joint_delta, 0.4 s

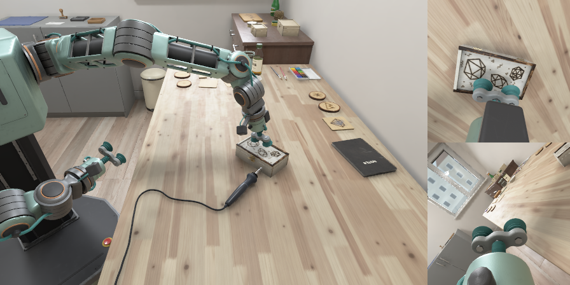R joints 74 12 83 94 2 -26 105, 411 212 139, -33 94 -4, 79 25 -56, 40. L joints 107 11 -56 60 -46 -26 96, 632 599 83, 17 26 -95, 99 -5 16, 40. Torso joints 554. Camera 991 -1 587, -55 58 -60, 72 69 0

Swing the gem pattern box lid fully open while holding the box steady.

R500501500501500500500500 L474538541415480405518500
